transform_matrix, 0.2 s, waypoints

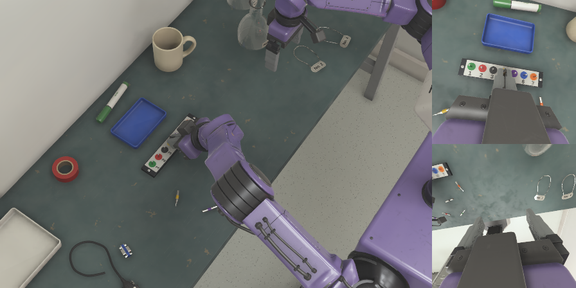R 525 -250 195, 0 0 -100, 0 -100 0, 94. L 644 26 31, 65 0 -76, 0 -100 0, 6. Camera 67 748 1546, 28 -44 -86, -82 -57 3
right matrix: 1.000 0.000 0.000 0.525 0.000 -1.000 0.000 -0.250 0.000 0.000 -1.000 0.195; gripper: 0.094
left matrix: 0.763 0.002 0.646 0.644 0.002 -1.000 0.000 0.026 0.646 0.001 -0.763 0.031; gripper: 0.006

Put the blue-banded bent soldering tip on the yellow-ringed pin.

right matrix: 1.000 0.000 0.000 0.526 0.000 -1.000 0.000 -0.249 0.000 0.000 -1.000 0.195
left matrix: 0.766 0.002 0.643 0.644 0.001 -1.000 0.002 0.026 0.643 -0.001 -0.766 0.031; gripper: 0.000
